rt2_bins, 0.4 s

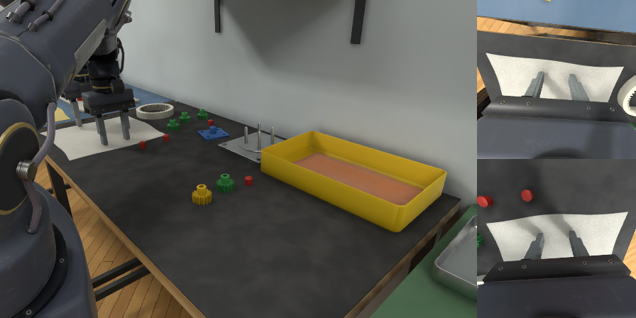R 415 289 836, 0 -1 -100, -100 6 0, 47. L 426 471 839, 0 0 -100, 100 -5 0, 47. Base. Camera 60 -515 1144, 64 65 -41, 71 -71 -1

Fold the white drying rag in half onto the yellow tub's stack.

0 128 127 128 128 128 128 145 129 127 128 128 128 128 145 128 128 128
